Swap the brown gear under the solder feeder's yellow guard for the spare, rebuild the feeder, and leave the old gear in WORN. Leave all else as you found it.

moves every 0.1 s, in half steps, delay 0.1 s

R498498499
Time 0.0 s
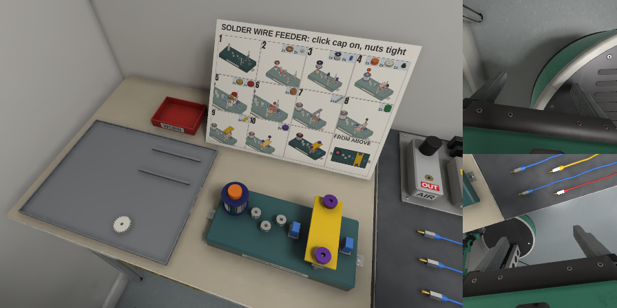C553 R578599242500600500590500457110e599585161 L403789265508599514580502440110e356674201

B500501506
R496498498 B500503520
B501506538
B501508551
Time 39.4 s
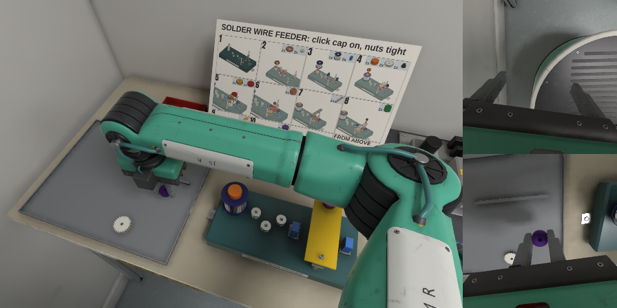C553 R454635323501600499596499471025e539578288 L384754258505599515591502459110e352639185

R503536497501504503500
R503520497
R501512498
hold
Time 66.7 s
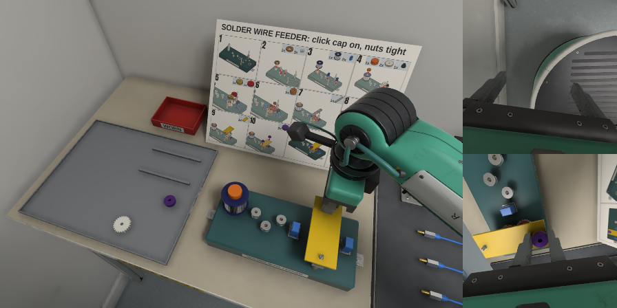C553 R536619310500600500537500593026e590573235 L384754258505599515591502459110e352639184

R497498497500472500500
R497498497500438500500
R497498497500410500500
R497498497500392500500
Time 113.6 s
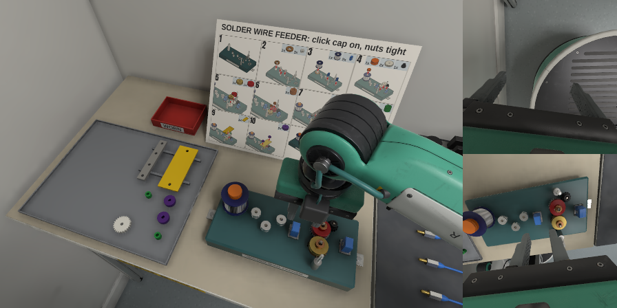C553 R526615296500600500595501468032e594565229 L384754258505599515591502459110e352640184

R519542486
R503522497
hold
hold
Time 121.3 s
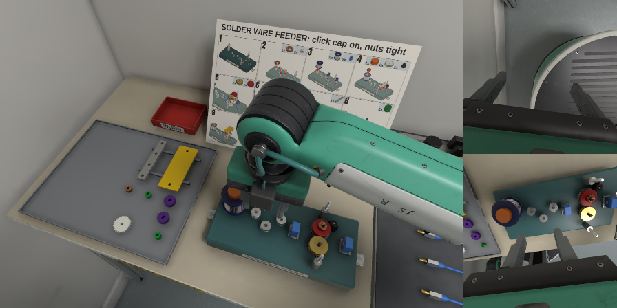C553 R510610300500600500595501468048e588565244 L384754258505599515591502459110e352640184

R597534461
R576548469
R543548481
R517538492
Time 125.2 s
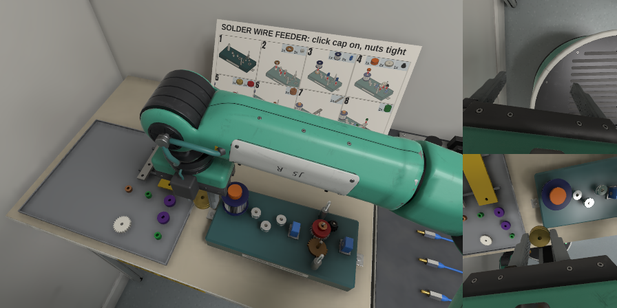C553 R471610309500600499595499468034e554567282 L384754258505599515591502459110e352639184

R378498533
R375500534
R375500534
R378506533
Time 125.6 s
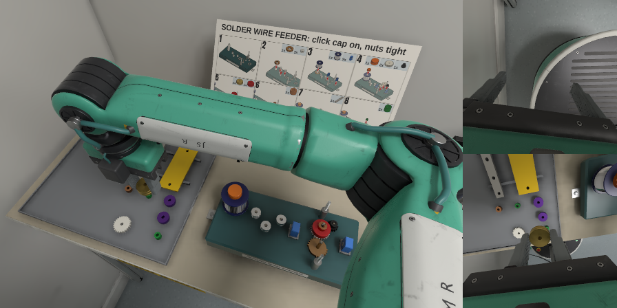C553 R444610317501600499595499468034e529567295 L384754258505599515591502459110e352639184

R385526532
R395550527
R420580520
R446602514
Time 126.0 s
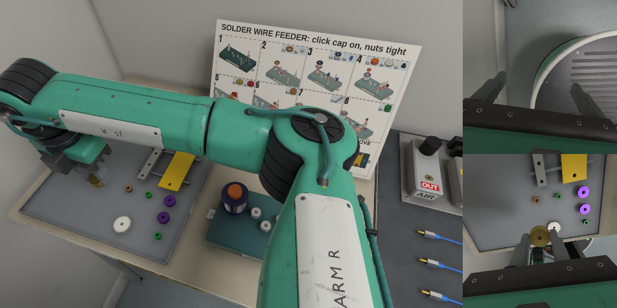C553 R419618323501600499595499468034e506571299 L384754258505599515591502459110e352639184

R475600507
R495584502
R503560499
R503536499
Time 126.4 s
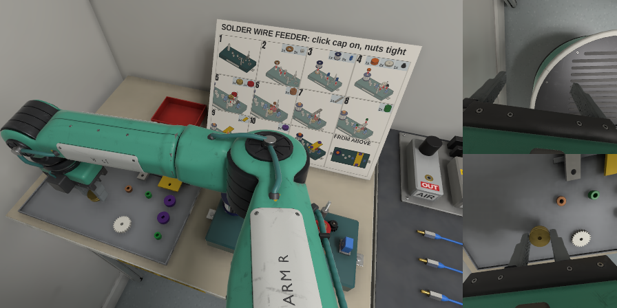C553 R414638325500600499595500468034e502579297 L384754258505599515591502459110e352639184

R503518499
R503510497
hold
hold
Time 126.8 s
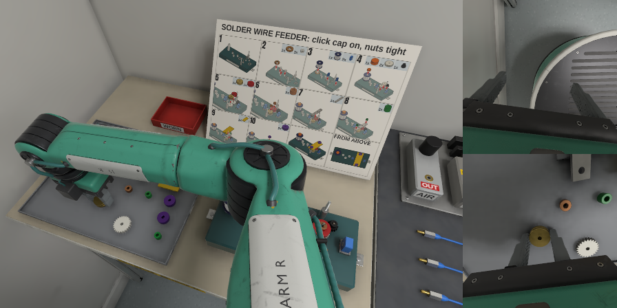C553 R414642325500600500595500468034e502581297 L384754258505599515591502459110e352639184

R501498498
hold
hold
hold
R503498499500500500511
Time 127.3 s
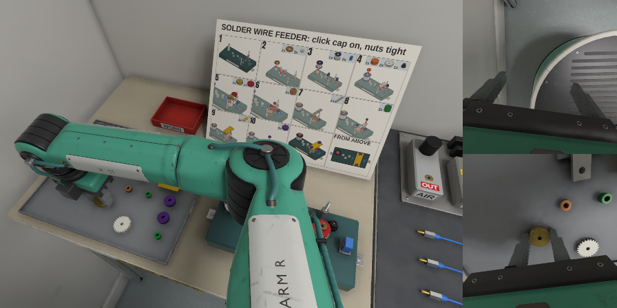C553 R413642325500600500595500468034e502581297 L384754258505599515591502459110e352639184

hold
hold
hold
R502492496
R502476496
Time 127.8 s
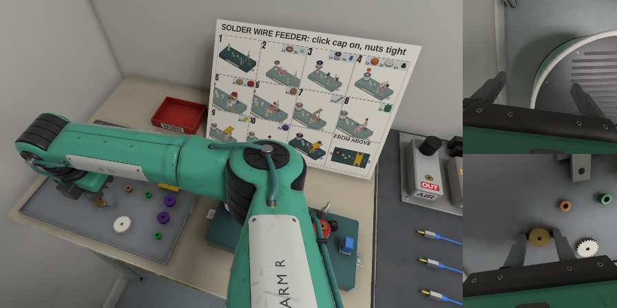C553 R414642325500600499595500468045e502581297 L384754258505599515591502459110e352639184

R503452497502500501504
R506424496
R518402494
R542392487
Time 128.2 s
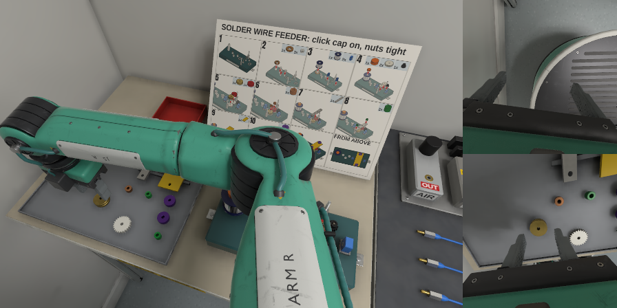C553 R415627324500600500595500468049e505573299 L384754258505599515591502459110e352639184

R569402479498500499500
R597428471
R616456467e607490478
R626480464
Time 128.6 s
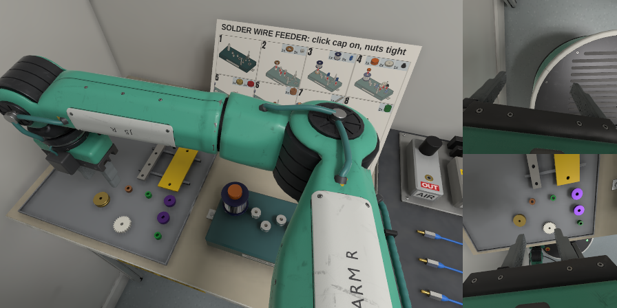C553 R431611320500600500595500468049e518565298 L384754258505599515591502459110e352639184

R629496461
R632500460
R629500461
R627500461
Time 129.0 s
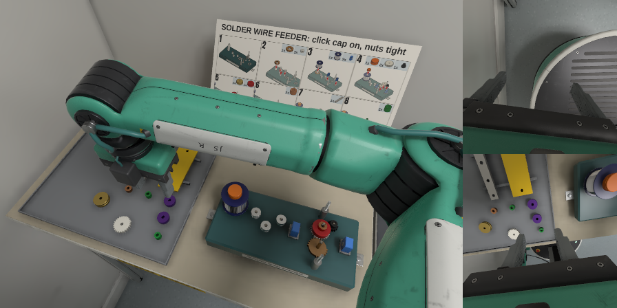C553 R462610312500600500595501468049e550566285 L384754258505599515591502459110e352639184

R627500461
R629500463
R627502462
R627502462
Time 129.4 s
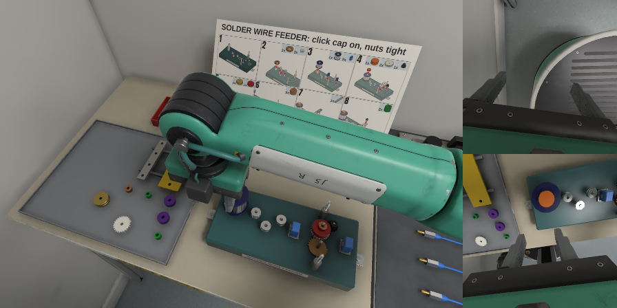C553 R489610304500600500595501468049e573565266 L384754258505599515591502459110e352639184

R627502462
R627502462
R624512463
R614532466
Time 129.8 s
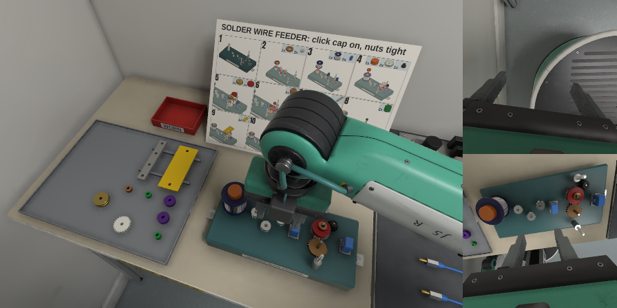C553 R517611297499600500595501468049e590564240 L384754258505599515591502459110e352639184

R592548472
R553552483
R520542493
R503520499
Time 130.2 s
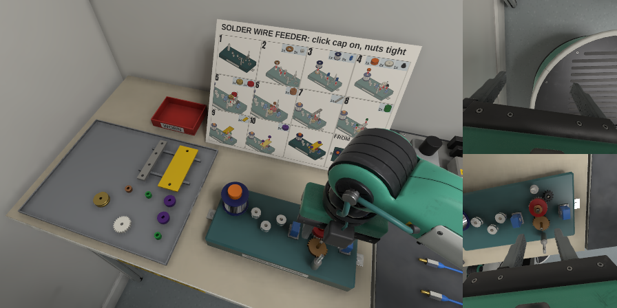C553 R530621293499600500595501468049e594565226 L384754257505599515591502459110e352639185

R499504497
R499498497
hold
R498502499
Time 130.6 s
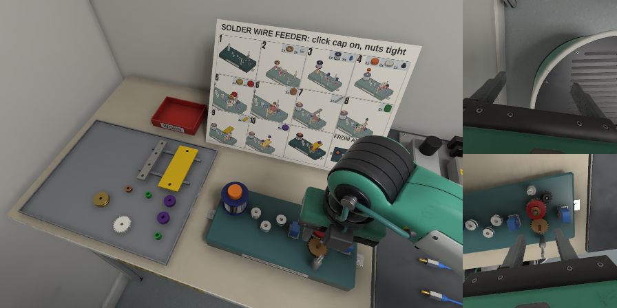C553 R531622293500600500595500468049e594566225 L384754258505599515591502459110e352639185

R497510501
R498524499
R498540499e500508500
R497546497
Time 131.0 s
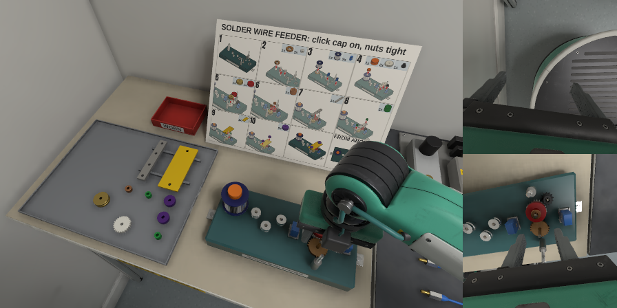C553 R531628293500600500595500468049e594567226 L384754258505599515591502459110e352639185

R496536498
R498522499
hold
R499500497
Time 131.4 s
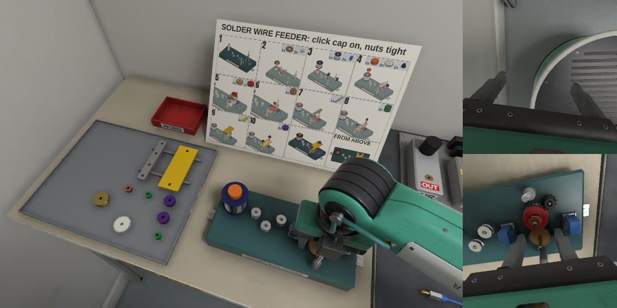C553 R531634293500600500595500468049e594569226 L384754258505599515591502459110e352639184

R499498497501500498460
R499498497501500498460
R498498499500500500464
R498498499
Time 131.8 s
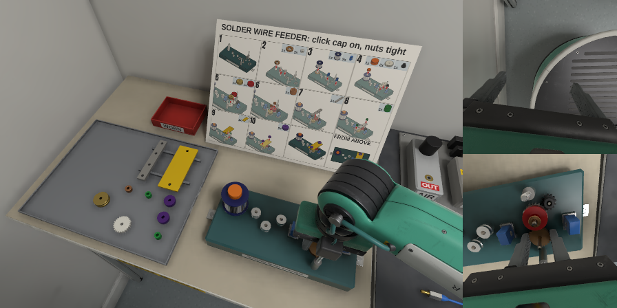C553 R531634293500600500595500468034e594569226 L384754258505599515591502459110e352639184

hold
hold
R496480498
R498460499
R498446499
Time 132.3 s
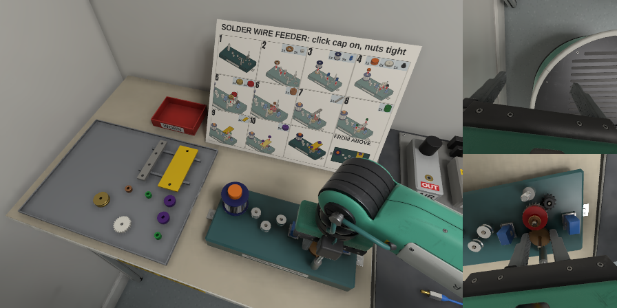C553 R530631293500600500595500468034e594568226 L384754258505599515591502459110e352639184

R496438500
R485430511
R468426525
R442440549e472486586
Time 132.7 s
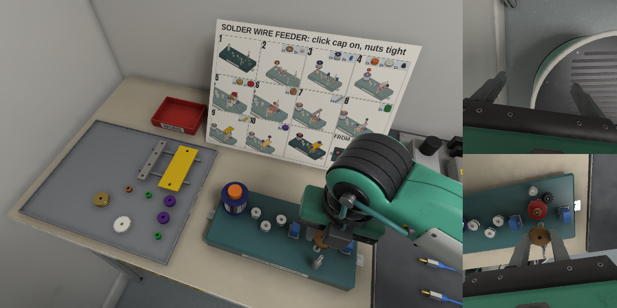C553 R529618294500600500595500468034e593564230 L384754258505599515591502459110e352639184

R420458570
R408478578
R406490579
R408496578504500500500
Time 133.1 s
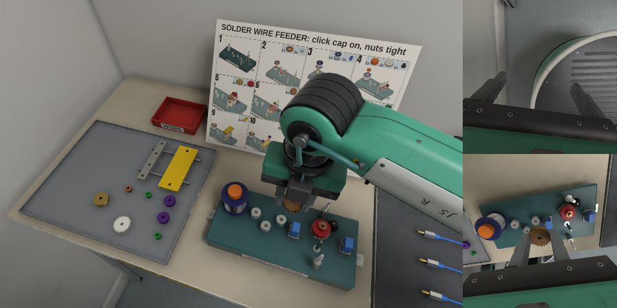C553 R512610310500600499595499468034e582564255 L384754258505599515591502459110e352639184

R409498581507500499500
R409498581510500498500
R407498582510500498500
R407500580510500498500
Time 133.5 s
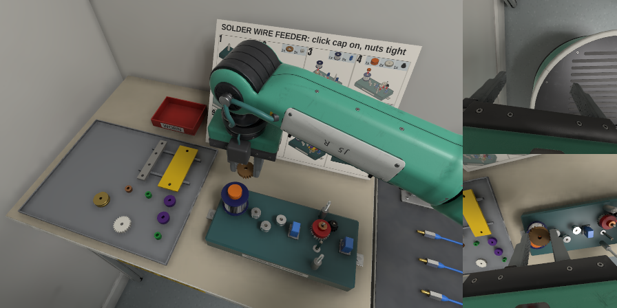C553 R494610325502600502595499468034e569565271 L384754258505599515591502459110e352639184

R408500583510500498500
R411498586510500498500
R413498587510500498500
R418498591512500498500
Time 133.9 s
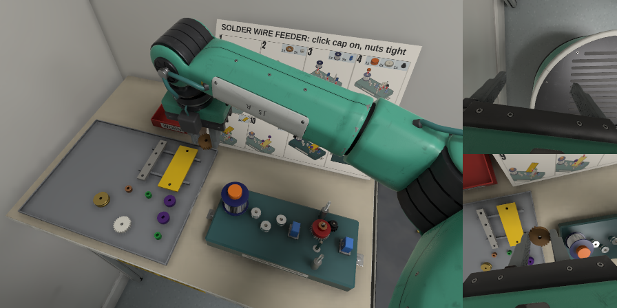C553 R472610346504600508595499467034e543563290 L384754258505599515591502459110e352639184

R426500597512500498500
R439498604510500498500
R450500609508500497500
R460514609507498499500
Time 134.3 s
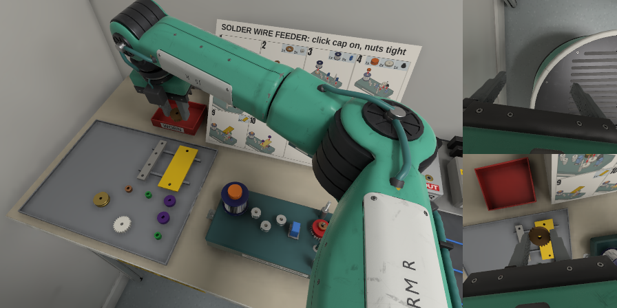C553 R458610364505599513594499467034e526562297 L384754258505599515591502459110e352639184

R469532604
R482560579504500500500
R489582552
R497578527
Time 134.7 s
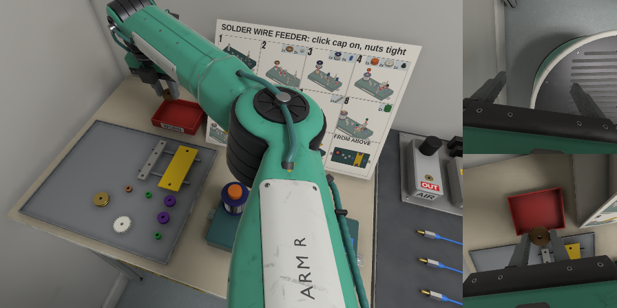C553 R450620386506599515595499467034e496564300 L384754258505599515591502459110e352639184

R502558510
R506532502
hold
hold
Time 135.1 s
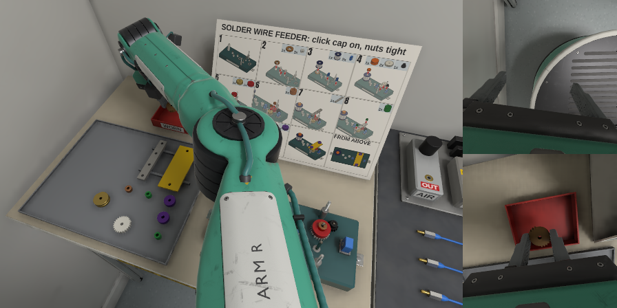C553 R449630389506599516595500467034e492568300 L384754258505599515591502459110e352639184

hold
R503498497
hold
R506498496
R507498494
hold
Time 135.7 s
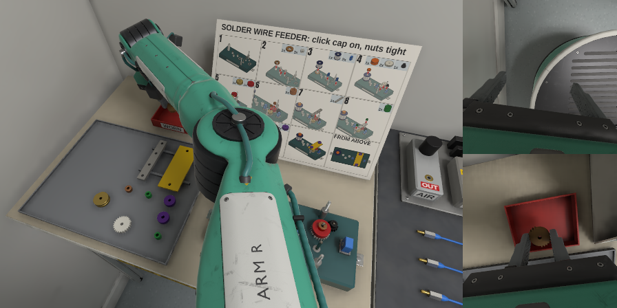C553 R450631389506599516595500467034e494568300 L384754258505599515591502459110e352639184

hold
hold
R502504496
R503510497
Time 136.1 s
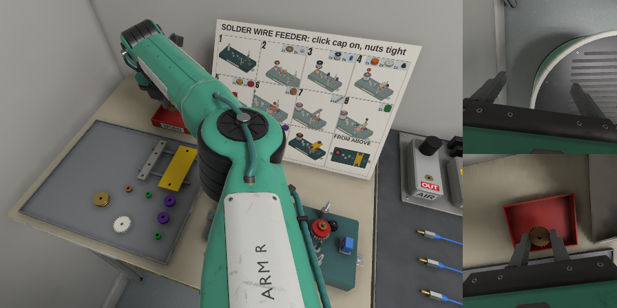C553 R450631389506599516595500467034e494568300 L384754258505599515591502459110e352639184

R503522497
R501532498
R499536497
R500534496
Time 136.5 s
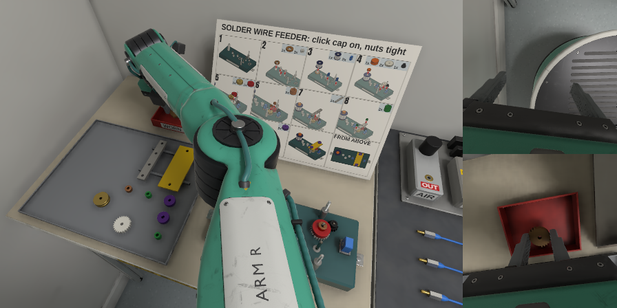C553 R450638389506599516595500467034e491572299 L384754258505599515591502459110e352639184

R503526497
R503516497
R502506496
hold
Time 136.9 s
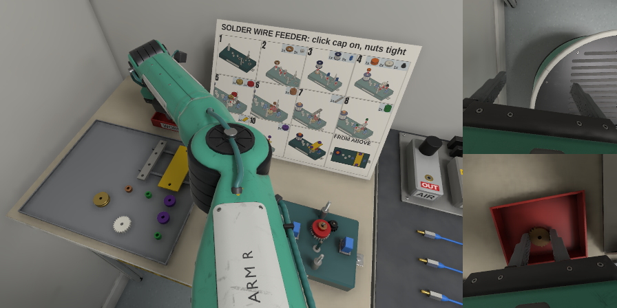C553 R450642389506598516595500467034e490574298 L384754258505599515591502459110e352639184

hold
R501498498
hold
hold
R502498496
